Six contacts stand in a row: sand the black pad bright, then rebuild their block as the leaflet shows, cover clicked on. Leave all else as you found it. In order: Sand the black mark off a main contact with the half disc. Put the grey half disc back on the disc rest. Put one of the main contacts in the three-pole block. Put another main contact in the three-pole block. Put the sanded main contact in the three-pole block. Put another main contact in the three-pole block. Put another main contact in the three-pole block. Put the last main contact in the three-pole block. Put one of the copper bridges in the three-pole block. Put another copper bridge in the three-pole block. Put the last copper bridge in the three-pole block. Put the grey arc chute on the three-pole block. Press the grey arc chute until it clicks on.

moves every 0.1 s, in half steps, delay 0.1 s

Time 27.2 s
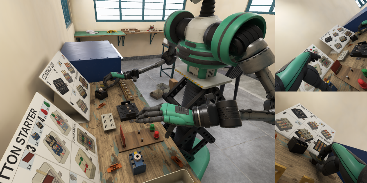C530 R450621475433571477431430485019t516530625i524564625m506564625r490540559l478540554e566588539 L517589342447584514581554479096t515512623i521394624m504394625r487393622l472396602e638579356

R515478505i500499500r500500502l500500503
R512472504i500499500r500500502l500500502
R505480502r500500502
R503492501r500500502l501500501
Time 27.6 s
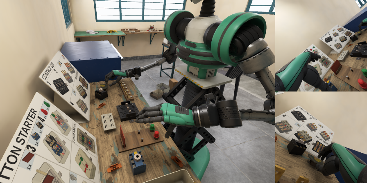C530 R453616476433571477431429485019t515530625i524564625m506563625r490540563l478540557e568585542 L517589342447584514581554479096t515512623i521394624m504394625r487393622l472396602e638579356

Rr500500502l501500501
Rr500500502
R501498497502500499500t500502500i500498500m500499500l500499501
R516492481504500490500t500505499m500498499l500499500
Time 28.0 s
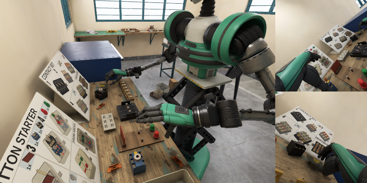C530 R453615476433571477431430485018t515530625i524564625m506563625r490540565l479540559e568585543 L517589342447584514581554479096t515512623i521394624m504394625r487393622l472396602e638579356

R533484459506500478500t500502500m500499500l500499501e445460546
R548478442512498461500e406444551
R556474435519496445500e391452529
R570474422521494444500t500499500e408486492
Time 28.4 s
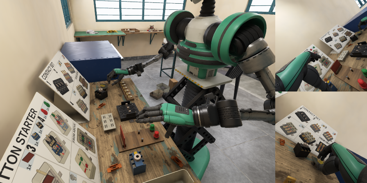C530 R459613469444581481421441482014t515533624i524562625m506562625r490540566l478539560e557578550 L517589342447584514581554478096t515512623i521394624m504394625r487393622l472396602e638579356

R582472409516492453500
R584480404512492461500
R579494408514492464500
R561510426515494473500
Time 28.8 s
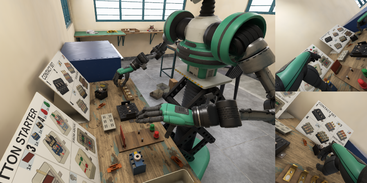C530 R476608452476597490407474473015t515532624i523562625m506562625r490540566l478539560e542581542 L517589342447584514581554478096t515512623i521394624m504394625r487393622l472396602e638579356

R539522452511496480500
R519520477506498489500
R508510493
hold
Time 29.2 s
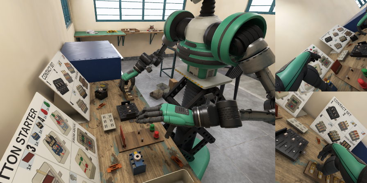C530 R486612441491600498405491469015t515532624i524562625m506562625r490540566l478539560e539588529 L517589342447584514581554479096t515512623i521394624m504394625r487393622l472396602e638579356

hold
hold
L500500500
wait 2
R500510500
R501518502
